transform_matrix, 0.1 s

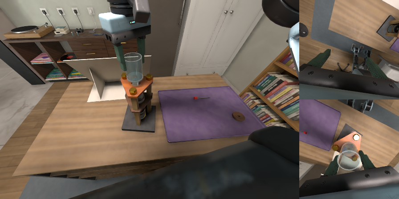R 494 -44 340, 0 0 -100, -44 90 0, 59. L 329 300 383, 0 0 -100, 0 -100 0, 110. Base. Camera 197 -20 504, 62 -17 -76, -26 -97 0
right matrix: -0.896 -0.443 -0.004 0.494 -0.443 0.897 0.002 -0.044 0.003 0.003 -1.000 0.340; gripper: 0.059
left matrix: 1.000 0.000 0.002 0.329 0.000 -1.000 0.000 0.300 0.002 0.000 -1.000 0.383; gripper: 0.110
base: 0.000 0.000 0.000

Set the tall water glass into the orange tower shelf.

right matrix: -0.897 -0.443 -0.005 0.494 -0.443 0.897 0.001 -0.044 0.004 0.003 -1.000 0.334; gripper: 0.049
left matrix: 1.000 0.000 0.001 0.329 0.000 -1.000 0.000 0.300 0.001 0.000 -1.000 0.383
